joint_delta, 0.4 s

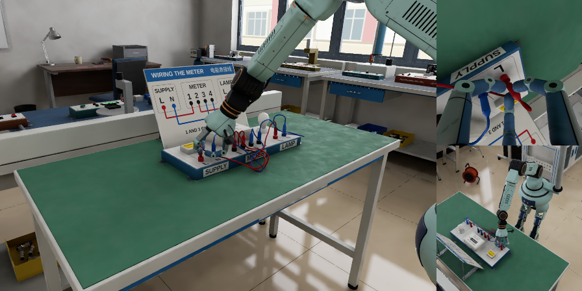R joints -3 42 91 52 15 -74, 645 92 66, 46 24 -85, 75 41 52, 14, tips 0 -15 133, 13 7 133, -13 8 133. Torso joints 274. Base. Camera 27 742 423, 61 -71 -35, -76 -65 2

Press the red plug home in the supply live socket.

R479531380086660921498t500501499i499499499m502500499
